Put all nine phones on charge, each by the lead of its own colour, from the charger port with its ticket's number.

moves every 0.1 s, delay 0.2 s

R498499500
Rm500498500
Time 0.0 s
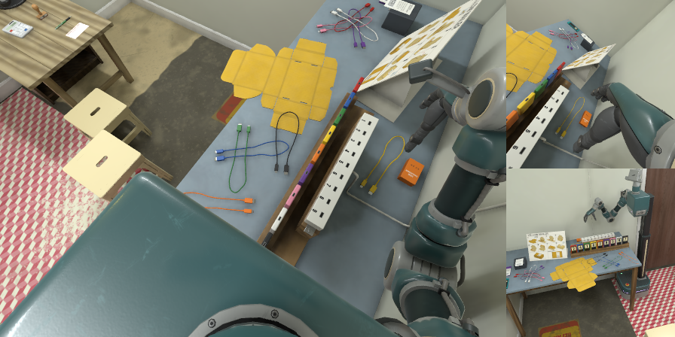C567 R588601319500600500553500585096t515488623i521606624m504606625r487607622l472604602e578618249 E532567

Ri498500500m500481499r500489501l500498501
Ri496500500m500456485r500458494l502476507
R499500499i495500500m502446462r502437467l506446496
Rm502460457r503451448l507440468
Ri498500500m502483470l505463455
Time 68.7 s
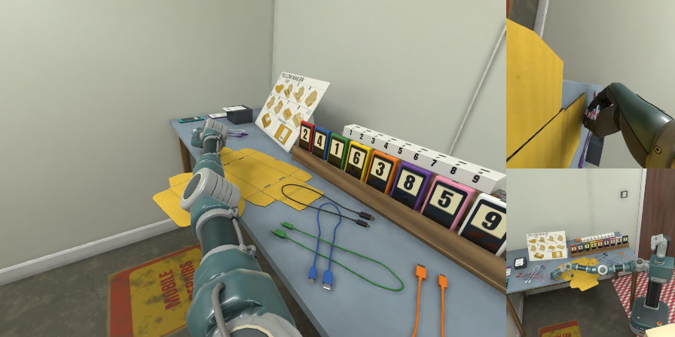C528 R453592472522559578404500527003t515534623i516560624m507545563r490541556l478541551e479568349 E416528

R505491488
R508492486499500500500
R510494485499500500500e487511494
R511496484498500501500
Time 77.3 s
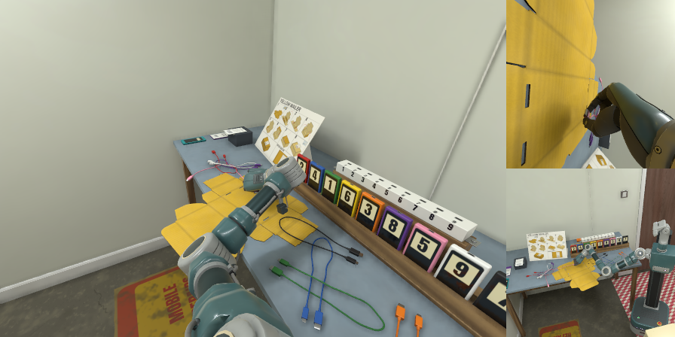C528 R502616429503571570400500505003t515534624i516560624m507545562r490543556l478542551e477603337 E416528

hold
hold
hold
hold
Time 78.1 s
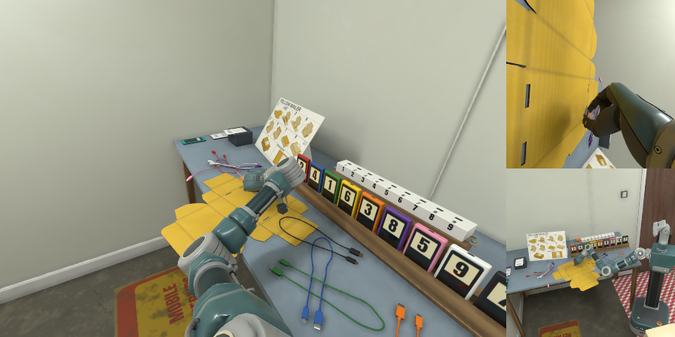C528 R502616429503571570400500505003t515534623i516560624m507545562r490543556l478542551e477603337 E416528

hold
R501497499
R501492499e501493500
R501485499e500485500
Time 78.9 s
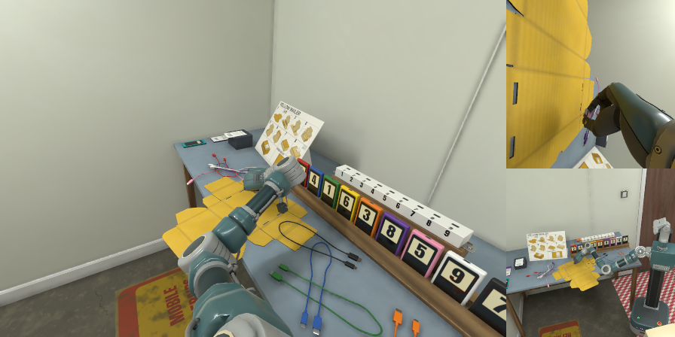C528 R502615429503571570400500505003t515534623i516560624m507545562r490543556l478542551e477604337 E416528

R500481499e501481500
R500480498e501480500
R501478498e501479500
R501477498e501479501
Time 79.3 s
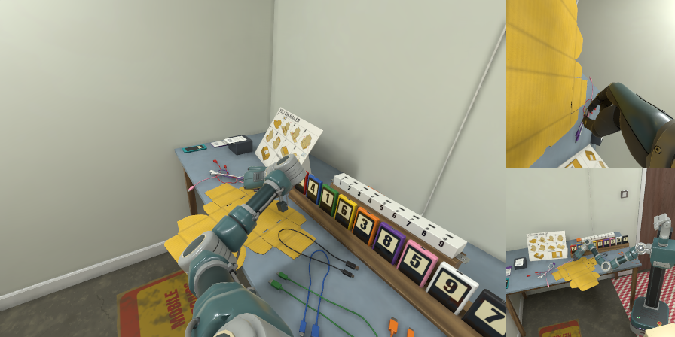C528 R502614429503571570400500505003t515534623i516560624m507545562r490543556l478542551e477602337 E416528

R501479499e501480501
R501481499e501481500
R501481499e501480500
R501483499501500500500e501481499
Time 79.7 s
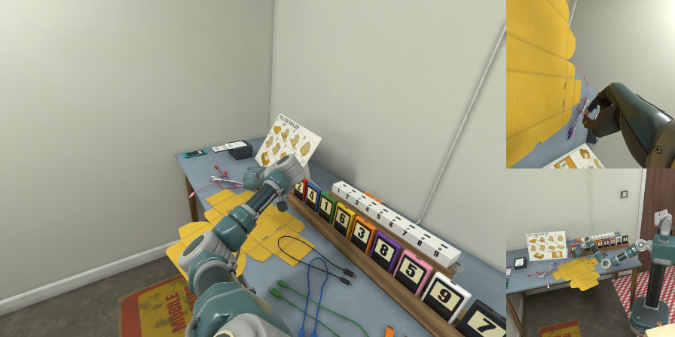C528 R502614429503571570400500505003t515534623i516560624m507545562r490543556l478542551e477602337 E416528

R501490498e501486499
R501496498
hold
hold
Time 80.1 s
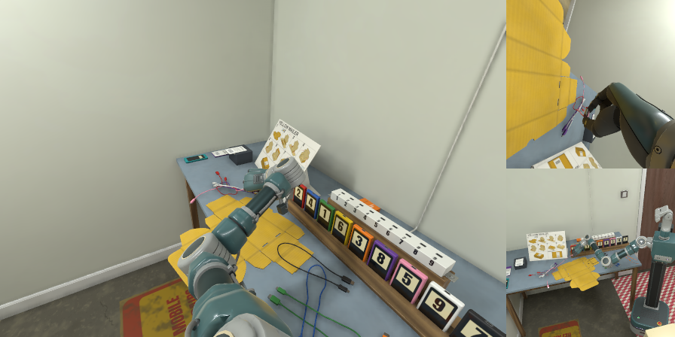C528 R502616429503570571400500504003t515534623i516560624m507545562r490543556l478542551e476603337 E416528

hold
hold
Rt502520492
hold
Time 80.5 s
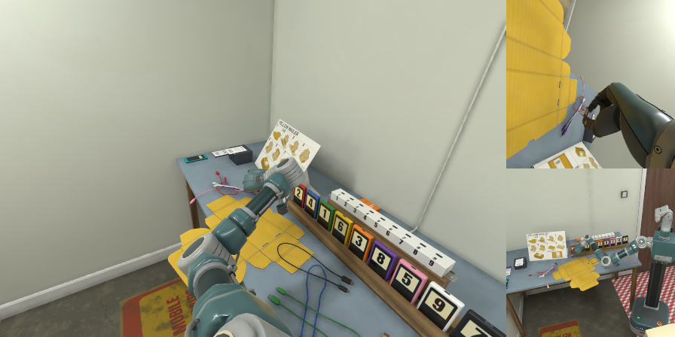C528 R502616429503570571400500505003t515534623i516560624m507545562r490543556l478542551e476603337 E416528

hold
hold
hold
hold
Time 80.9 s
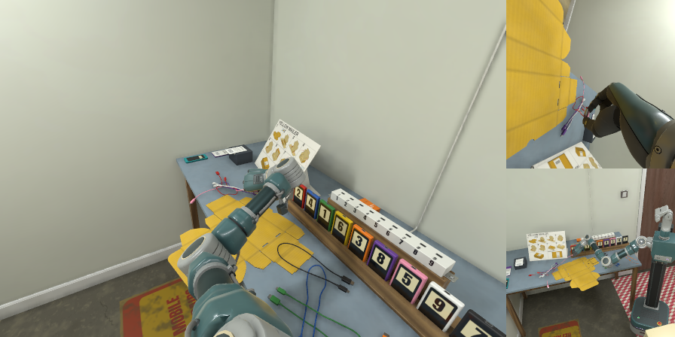C528 R502616429503570571400500505003t515534623i516560624m507545562r490543556l478542551e476603337 E416528

hold
hold
hold
hold
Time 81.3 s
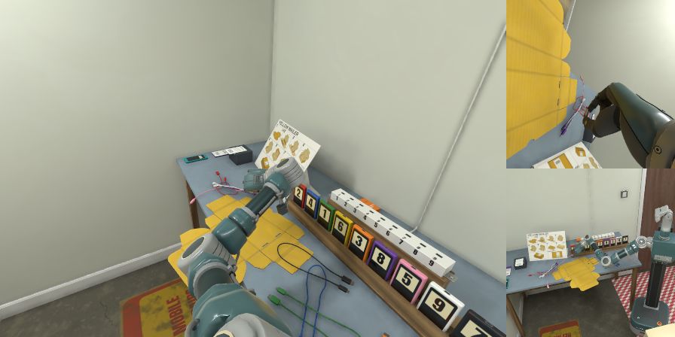C528 R502616429503570571400500505003t515534623i516560624m507545562r490543556l478542551e476603337 E416528

R501498499
R501493499e502493501
R501485499e501485501
R501477498e502479501
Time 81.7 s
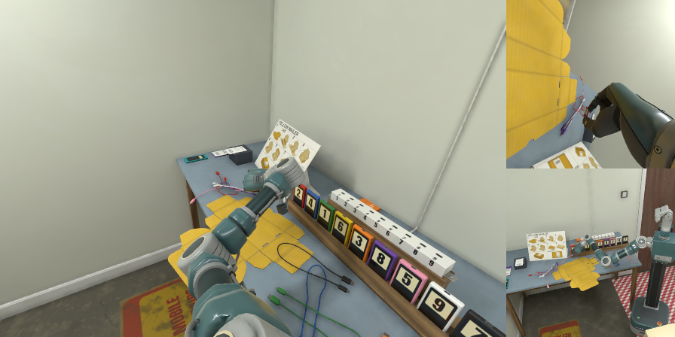C528 R502616429503570571400500505003t515534623i516560624m507545562r490543556l478542551e476603337 E416528

R501473498e502476502
R501473498e502476502
R501477499e502477501
R500483499e501479500
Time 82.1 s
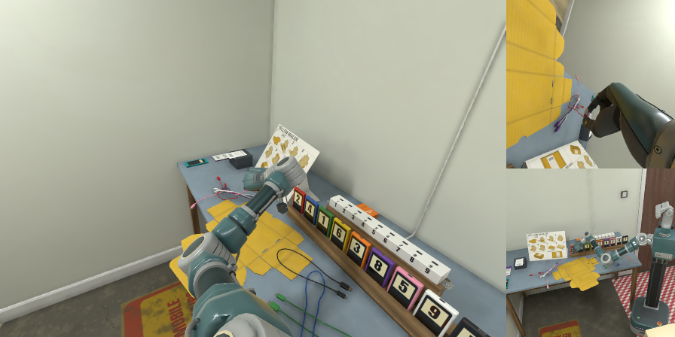C528 R502614429503570571400500505003t515534623i516560624m507545562r490543556l478542551e476602337 E416528

hold
R501498498
hold
hold
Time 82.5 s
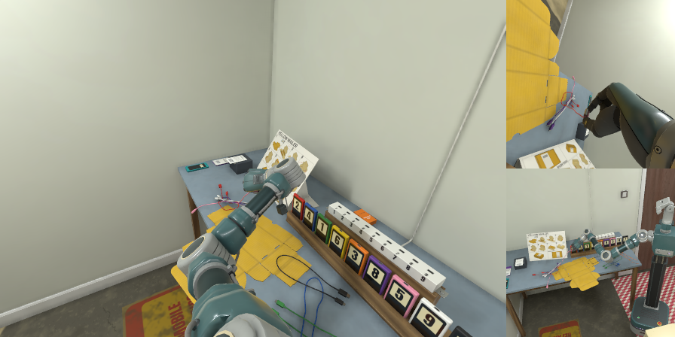C528 R502616429503570571400500505003t515534623i516560624m507545562r490543556l478542551e476603337 E416528

hold
hold
hold
hold
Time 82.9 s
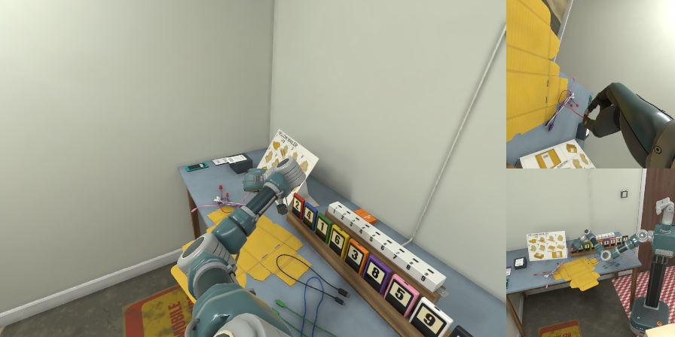C528 R502616429503570571400500505003t515534623i516560624m507545562r490543556l478542551e476603337 E416528

hold
R502499493
R504500486501501500500
R506502479503501500500
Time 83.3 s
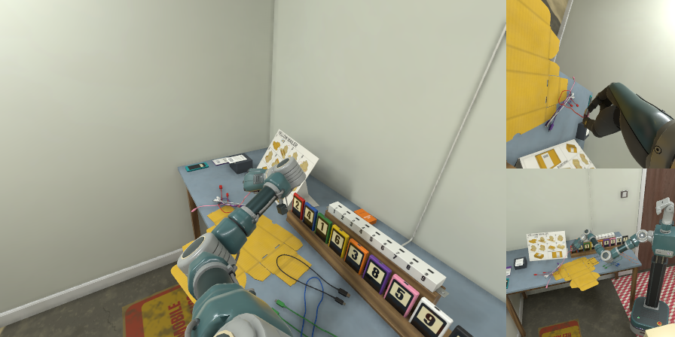C528 R502616428503570571400500505003t515534623i516560624m507545562r490543556l478542551e476603336 E416528

R508503475504502499500
R510504473504502499500
R511505471503502500500
R511504470503502500500e491508489
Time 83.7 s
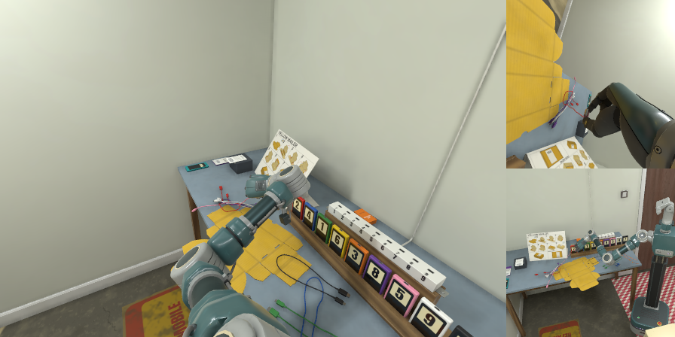C528 R505617419505567574400500507003t515534623i516560624m507545562r490543556l478542551e473608331 E416528

R510504469503503500500
R510504471504503499500
R510504473504502499500
R510503477
